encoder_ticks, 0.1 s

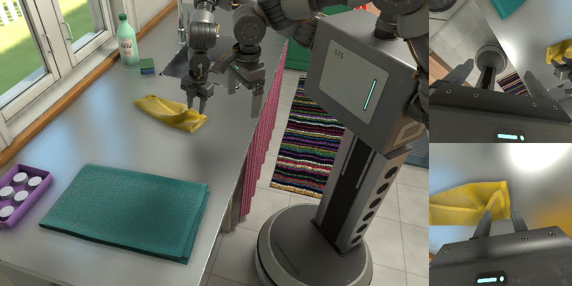R joints 114 49 -121 121 -75 3 128, 457 -361 80, 5 -8 -100, -51 86 -10, 40. L joints 149 -14 -131 90 -27 56 -154, 453 -59 299, 0 0 -100, 0 -100 0, 110. Torso joints 753. Camera 862 563 821, -34 -66 -67, -89 46 1
3345,2600,670,3421,1197,2079,3506,40,3747,1892,562,3077,1738,2688,296,110,753

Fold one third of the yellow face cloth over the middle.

3289,2586,665,3408,1225,2031,3511,40,3746,1891,561,3076,1738,2689,295,110,753
